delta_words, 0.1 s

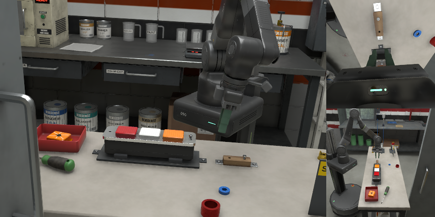R 189 428 999, -15 99 1, -7 0 -100, 23. Base. Camera 546, 2 36 93, 100 -5 0

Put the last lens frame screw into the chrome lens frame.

R right 55 down 10 near 4 tipaway 0 B500500500
